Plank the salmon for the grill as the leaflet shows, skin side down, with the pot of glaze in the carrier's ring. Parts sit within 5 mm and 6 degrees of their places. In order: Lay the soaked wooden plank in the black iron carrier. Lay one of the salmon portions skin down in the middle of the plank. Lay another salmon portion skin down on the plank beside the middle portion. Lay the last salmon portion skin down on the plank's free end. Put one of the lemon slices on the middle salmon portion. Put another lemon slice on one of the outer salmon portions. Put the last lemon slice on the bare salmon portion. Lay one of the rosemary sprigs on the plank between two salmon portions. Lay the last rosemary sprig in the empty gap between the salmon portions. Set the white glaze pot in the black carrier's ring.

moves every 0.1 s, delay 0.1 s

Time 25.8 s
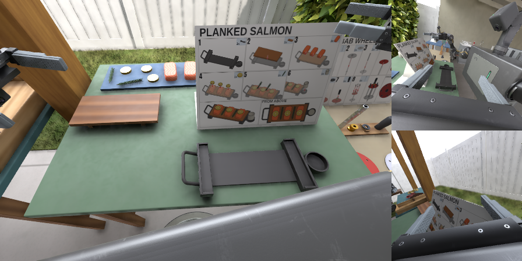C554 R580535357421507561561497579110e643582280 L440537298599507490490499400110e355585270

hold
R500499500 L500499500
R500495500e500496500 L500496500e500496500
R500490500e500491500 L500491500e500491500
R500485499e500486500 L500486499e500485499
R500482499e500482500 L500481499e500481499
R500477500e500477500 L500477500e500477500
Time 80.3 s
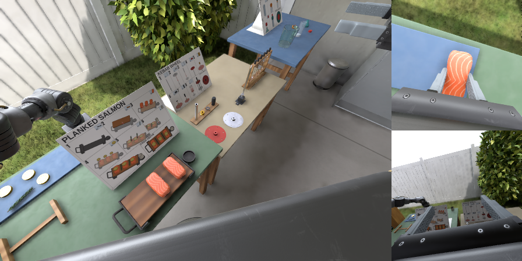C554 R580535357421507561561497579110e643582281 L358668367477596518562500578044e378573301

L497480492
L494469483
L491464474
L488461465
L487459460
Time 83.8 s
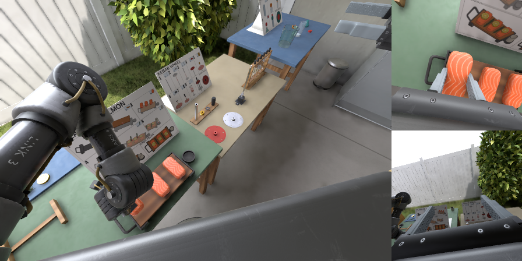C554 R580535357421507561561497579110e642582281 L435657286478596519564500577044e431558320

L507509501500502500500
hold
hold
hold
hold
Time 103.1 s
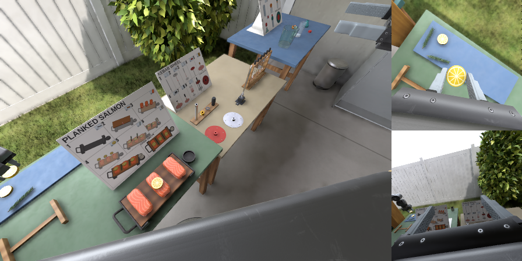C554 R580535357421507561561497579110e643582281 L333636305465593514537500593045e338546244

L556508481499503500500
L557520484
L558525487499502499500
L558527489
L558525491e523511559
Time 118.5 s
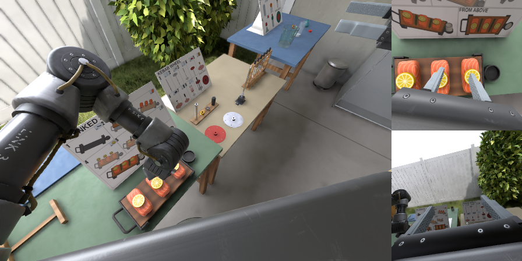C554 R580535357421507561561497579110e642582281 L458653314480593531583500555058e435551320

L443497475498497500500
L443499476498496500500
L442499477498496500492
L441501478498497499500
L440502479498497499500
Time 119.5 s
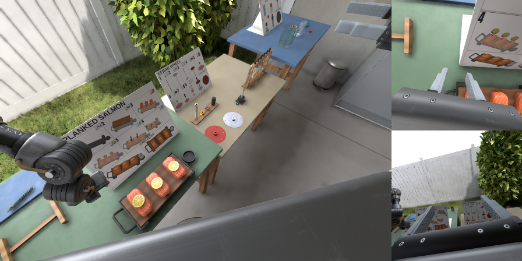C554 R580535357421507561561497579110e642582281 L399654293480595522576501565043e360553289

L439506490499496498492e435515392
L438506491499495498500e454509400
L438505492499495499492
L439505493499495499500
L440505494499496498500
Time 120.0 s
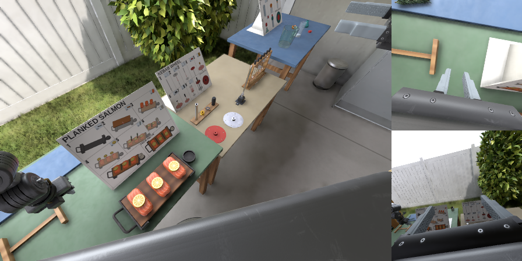C554 R580535357421507561561497579110e643582281 L369657290481596518570501571027e338556246

L439505494499496498500
L438504493499496498500
L438503491499495499500
L439502489499495499500
L440500488499496499500
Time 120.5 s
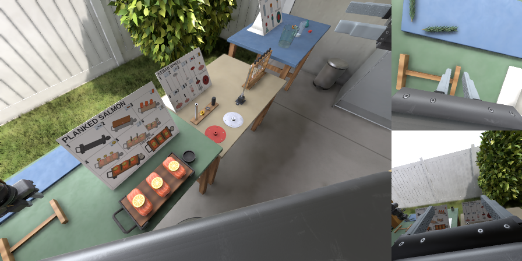C554 R580535357421507561561497579110e643582281 L343659287482597515566500576027e336555230

L441499487499496499500
L441500486499496499500
L442501485500496499500
L446504485500496499500e499499504
L454507487499497499500
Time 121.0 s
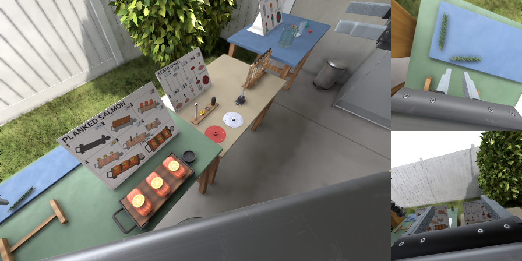C554 R580535357421507561561497579110e642582281 L311659279484598512560500580027e336554224

L467511492499498500500
L480514495
L491510498
L497504499
hold
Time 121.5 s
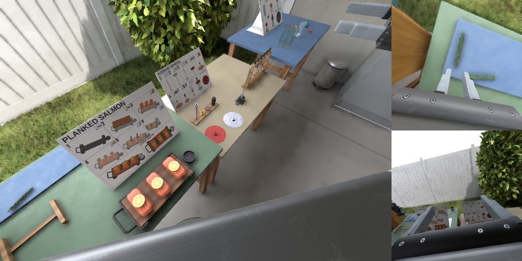C554 R580535357421507561561497579110e642582281 L299664276485598511558500582027e336556229

hold
hold
L500508500
L499517499
L499523499501500500500
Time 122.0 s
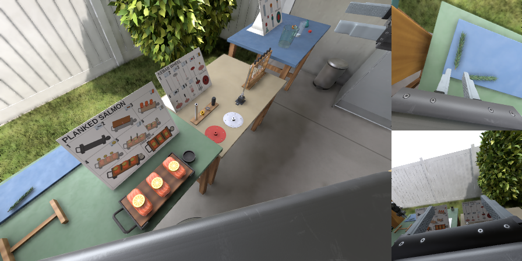C554 R580535357421507561561497579110e642582281 L299665276484598511558500582027e336556229

L498524499501500500497
L499522501
L499518501
L500511501500500500497
hold
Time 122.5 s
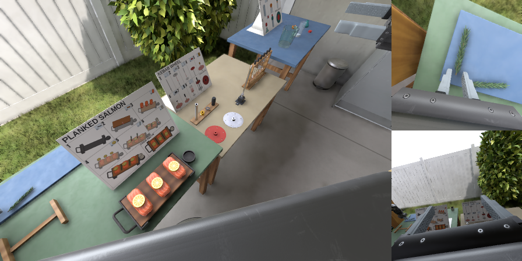C554 R580535357421507561561497579110e643582281 L298676277484598511558500582024e337562235

L500500500500500500497
hold
L500499500500500500497
hold
L500500500500500500497
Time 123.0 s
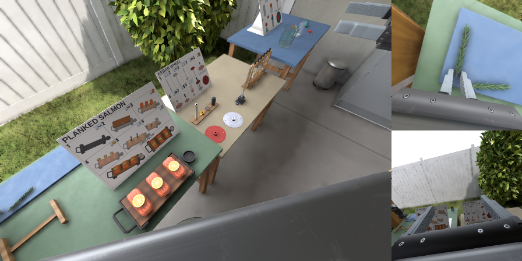C554 R580535357421507561561497579110e642582281 L298677276485598511558500582017e337563236

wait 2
L500499500
L500492500
L500484500
L500480500
L500482499
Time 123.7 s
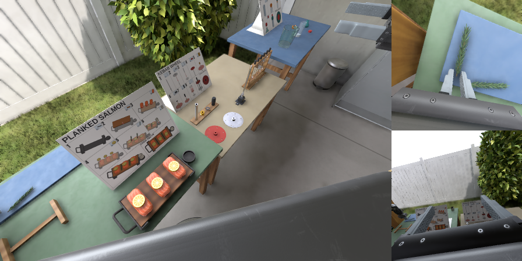C554 R580535357421507561561497579110e643582281 L298674276484598511558500582016e337561234

L500489500
hold
hold
hold
L505492501
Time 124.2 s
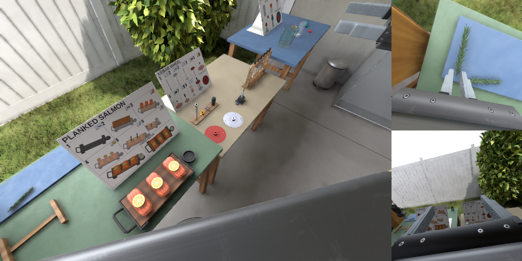C554 R580535357421507561561497579110e642582281 L298669276485598511558500582016e336559232

L511483502
L525479504500499500500
L537482506500498500500
L549487509500497500500
L555491510500497500500
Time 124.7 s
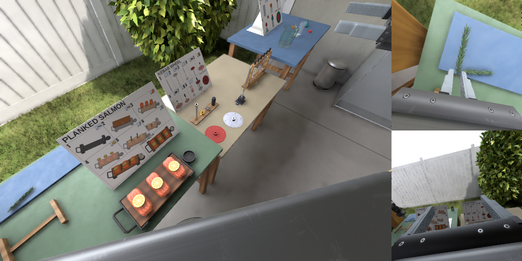C554 R580535357421507561561497579110e642582281 L306663278484598511557500582016e336555226

L559495511500497500500
L560497510500496500500
L560499510499496499500
L559500509499495499500
L560500509500495499500
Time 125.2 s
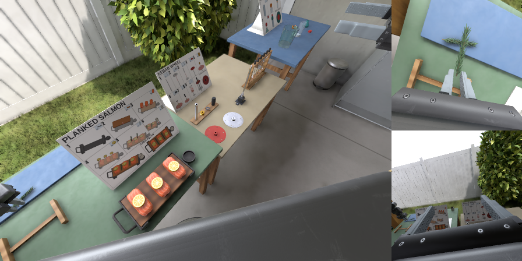C554 R580535357421507561561497579110e642582281 L334660282483598510551500586016e336555227

L560500508500494500500e502504535
L560500507500494500500e506505544
L560499507499493500500
L560499506499493499500
L560498506500493499500
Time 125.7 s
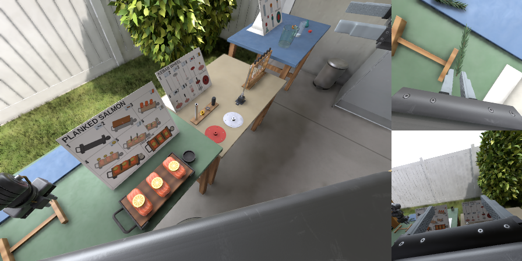C554 R580535357421507561561497579110e643582281 L363660286482598509543500590016e338558245

L560498504500493500500
L561497503500494500500e532508572
L561496502e545500580
L560495502499498500500e556492583
L559494501499500500500e566492578
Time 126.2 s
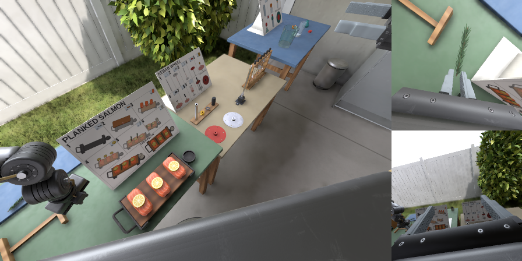C554 R580535357421507561561497579110e643582281 L393658288482598507534499594016e352562277

L560494500499502500500e576490574
L560494498500505500500e585493565
L560493498500507500500e592490556
L561493498500510500500e594489546
L560494498499512500500e591490532
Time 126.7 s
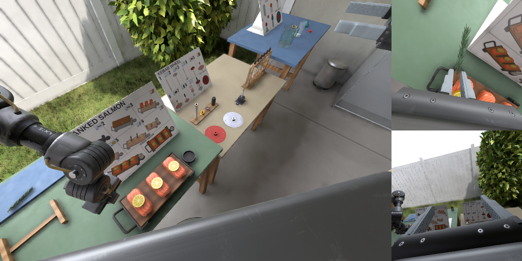C554 R580535357421507561561497579110e642582281 L421656287482598508539500592016e389558311

L560496497499514500500e588493520
L559498497500515500500e582497512
L553502498500515499500e566501504
L544507498500513499500
L529513499500510499500
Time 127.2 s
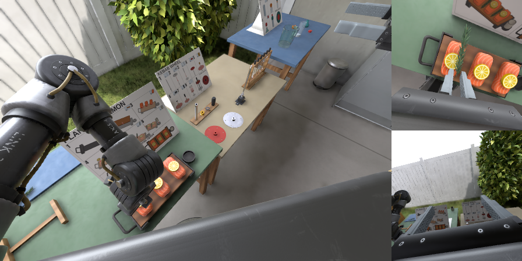C554 R580535357421507561561497579110e642582281 L449654286484598511559500581016e430555320

L516515500500506500500
L506511500500503500500
hold
L500501500
hold
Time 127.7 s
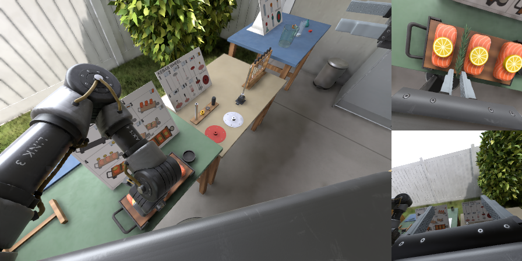C554 R580534357421507561561497579110e643581281 L458658286486598513567500574016e439559320

hold
L499509500
L499518500
L499523501
L499523501
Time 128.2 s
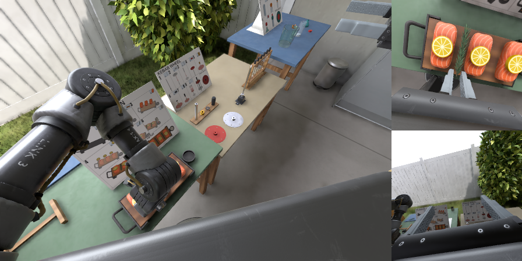C554 R580534357421507561561497579110e642581281 L458663286486598513567500575016e437565319

L499521501
L498518501500500500505
L498511501
hold
hold
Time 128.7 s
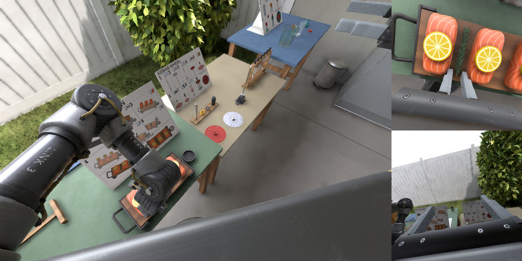C554 R580534357421507561561497579110e642581281 L457671287485598513567500575021e434571318

hold
hold
L501490499
L501480498
L501471498
L498469499
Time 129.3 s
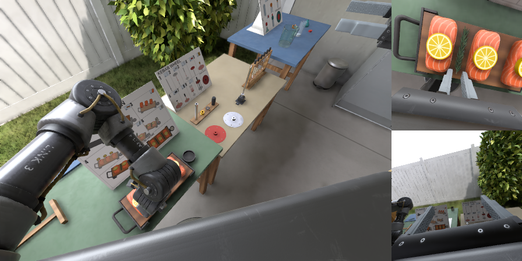C554 R580534357421507561561497579110e643581281 L458666286486598513567500575021e436568318

L489472501500503501500
L477480504501505501500
L462487507501508501500e465485500
L450493509501511502500e448488500
L442497510501513502500
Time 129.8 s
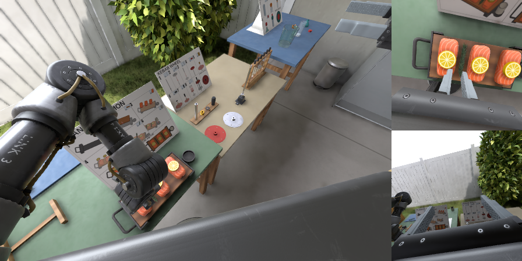C554 R580535357421507561561497579110e642582281 L447656288486598515572500569021e430558320

L440500509501514502500
L439502508502514502500
L439504507502514502500
L440505505501515501500
L440506504501515501511
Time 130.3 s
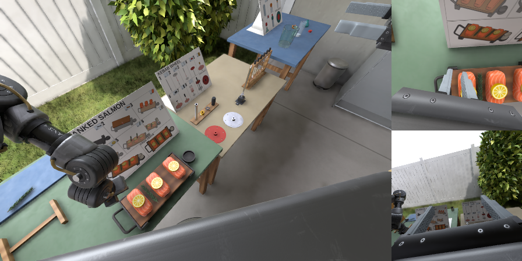C554 R580535357421507561561497579110e642582281 L416657293487597521587502548021e380557305

L440507502501516501500
L441507500501516500500e415508393
L442506498501516500500e431512386
L440506497501517500500
L439506495501517500500
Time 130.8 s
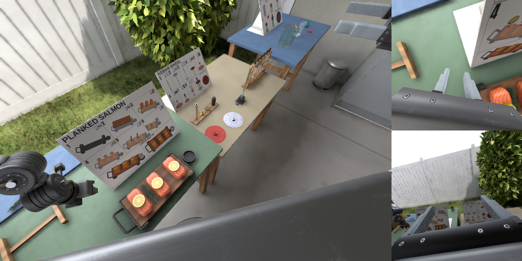C554 R580535357421507561561497579110e643582281 L391660293491597524596502527032e347560268

L440505495501517500500
L441504494501517500500
L442503493501517500500
L442502491501516499500
L442501490501516499500
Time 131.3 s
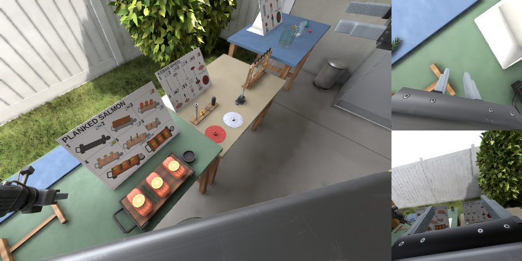C554 R580535357421507561561497579110e642582281 L359663290499597526600502497032e336557228

L442499489501515500500
L442497488501515500500
L442495487501515500500
L442495487501514499500
L443495487501514499500
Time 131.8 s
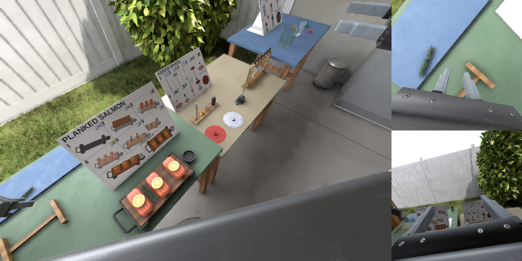C554 R580535357421507561561497579110e642582281 L334661285506596527597501475032e336555219

L444496486501513499500
L450499488501512500500
L457503490500510500500e499503521
L471508494500507500500
L482511498500504500500
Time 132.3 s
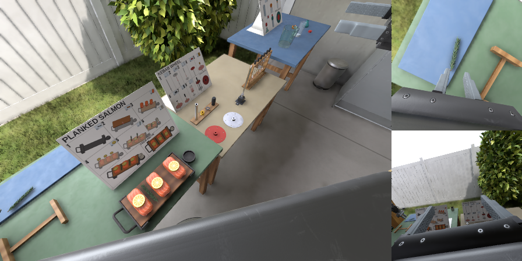C554 R580535357421507561561497579110e643582281 L308661279513596526589500455032e336556225

L493510499
hold
hold
hold
L501508501500499500497
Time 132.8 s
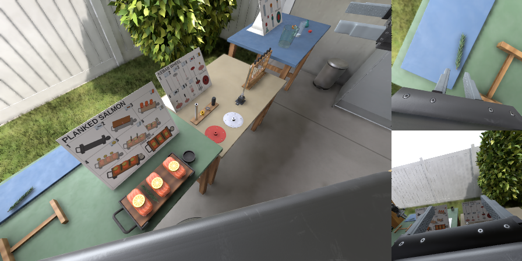C554 R580535357421507561561497579110e642582281 L306664279513596526589500454032e336558228

L502516502
L503523503500499500500
L502524503500499500497
L501522503
L501518502500499500497
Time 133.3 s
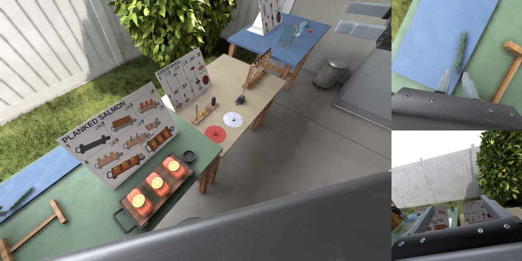C554 R580535357421507561561497579110e642582281 L307673280514596526589499455026e337562231

L501511501
L500504500501500501497
L500500500
L500500500500500500497
L500500499
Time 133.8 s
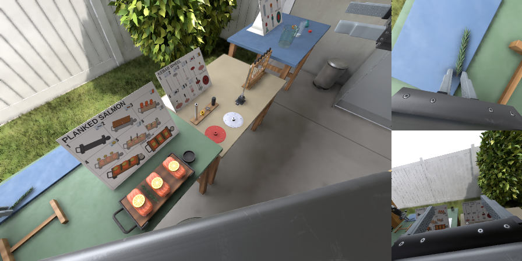C554 R580535357421507561561497579110e642582281 L307676281513596527590500456018e338565234

L500500500500500500497
hold
L500499500
L500492499
L500484500
L500480500
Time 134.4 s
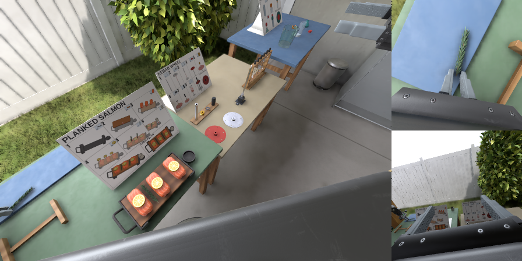C554 R580535357421507561561497579110e642582281 L308675280513596527590500456017e337563232

L501482500
L500489500
hold
hold
L500500500
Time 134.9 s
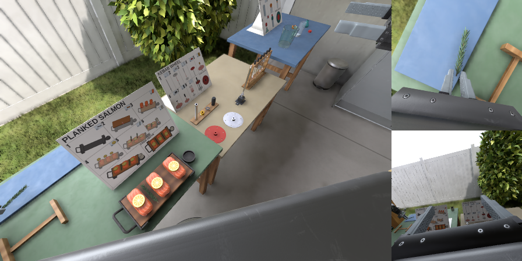C554 R580535357421507561561497579110e642582281 L307669281513596527590500456017e336560230

hold
L503495499500499500500
L507487499500497500500
L516483499500493500500
L528484498500489500500
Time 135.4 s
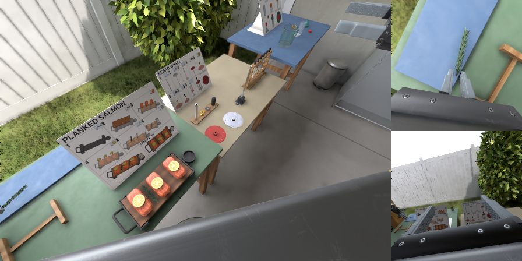C554 R580535357421507561561497579110e642582281 L309666280512596527591500458017e336558225

L539488496500485500500
L547492496500482500500
L550497496500480499500
L551500497500479499500
L551502497500479499500
